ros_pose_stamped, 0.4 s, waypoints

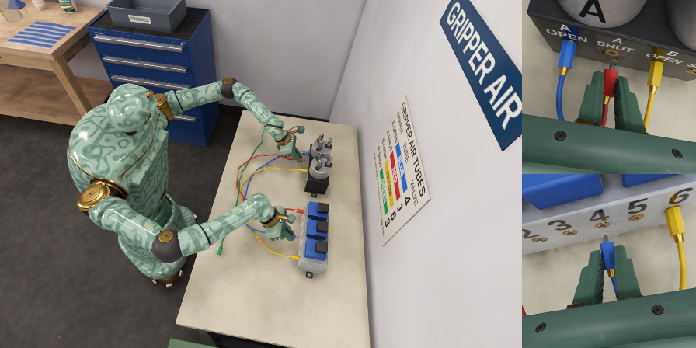R 751 -157 64, 60 1 -80, 2 -100 0, 13. L 745 219 65, 61 0 -79, 2 -100 1, 13. Base. Camera 685 -612 1004, -8 60 -80, 98 19 5
right_pose: {position: {x: 0.7510, y: -0.1570, z: 0.0635}, orientation: {x: -0.948, y: -0.010, z: -0.318, w: 0.001}}
right_gripper: {position: 0.0135}
left_pose: {position: {x: 0.7446, y: 0.2186, z: 0.0650}, orientation: {x: 0.946, y: 0.010, z: 0.324, w: 0.002}}
left_gripper: {position: 0.0131}
base: {forward: 0.0000, left: 0.0000, turn_left: 0.000}

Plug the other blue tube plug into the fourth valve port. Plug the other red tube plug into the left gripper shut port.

right_pose: {position: {x: 0.7647, y: -0.1553, z: 0.0577}, orientation: {x: -0.948, y: -0.009, z: -0.318, w: 0.001}}
right_gripper: {position: 0.0000}
left_pose: {position: {x: 0.7583, y: 0.2205, z: 0.0592}, orientation: {x: 0.946, y: 0.010, z: 0.324, w: 0.002}}
left_gripper: {position: 0.0000}
base: {forward: 0.0002, left: 0.0000, turn_left: 0.000}
